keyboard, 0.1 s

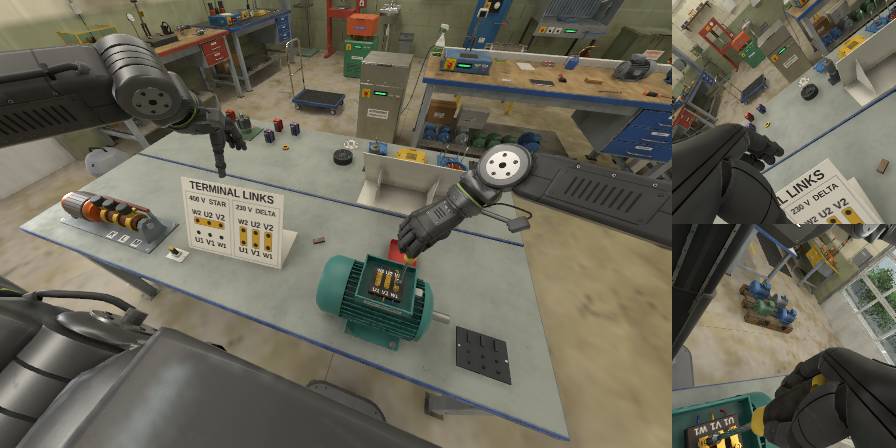R 172 390 258, -4 100 6, -94 -1 -35, 22, tips 12 28 105, 18 62 105, 3 65 105, -10 59 102, -23 60 92. L -220 275 412, 0 100 0, -12 0 -99, 81, tips 13 10 103, 18 -89 104, 3 -90 105, -11 -90 102, -24 -88 86. Base. Camera 802, 0 77 64, 100 0 0

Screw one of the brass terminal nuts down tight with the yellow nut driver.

R> r1 x15
